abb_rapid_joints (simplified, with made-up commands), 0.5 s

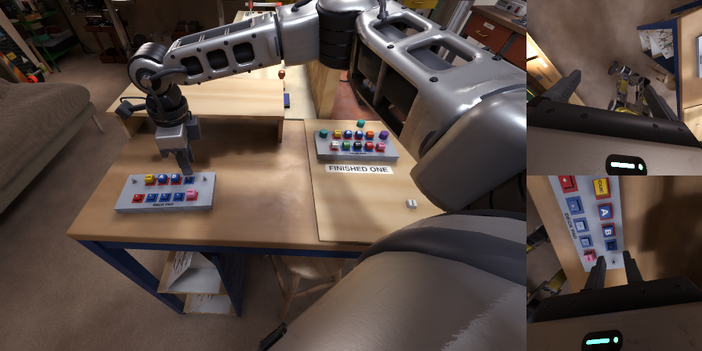R joints 96 26 -105 85 -84 78 -6, 493 -105 75, 0 0 -100, 90 -44 0, 31. L joints 154 77 -116 118 -60 115 -118, 291 340 316, 0 0 -100, 29 -96 0, 110. Torso joints 417. Base. Head -34 49. Camera 105 -44 437, 55 -37 -75, -56 -83 0
T_ROB_R: MoveAbsJ [95.7,25.6,-105.4,84.9,-83.7,77.6,-5.7], v10, fine, tool0;
T_ROB_R: g_MoveTo 30.7;
T_ROB_L: MoveAbsJ [153.7,76.6,-116.1,117.7,-59.7,115.2,-118.3], v10, fine, tool0;
T_ROB_L: g_MoveTo 110.0;
Set_torso [416.7];
Set_base [0.0,0.0,0.0];
Set_head [-34.4,48.6];

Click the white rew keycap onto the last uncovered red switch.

T_ROB_R: MoveAbsJ [100.8,54.3,-108.9,109.1,-87.3,78.3,-30.7], v400, fine, tool0;
T_ROB_L: MoveAbsJ [153.9,76.1,-115.9,117.0,-59.3,115.7,-118.3], v10, fine, tool0;
Set_torso [411.1];
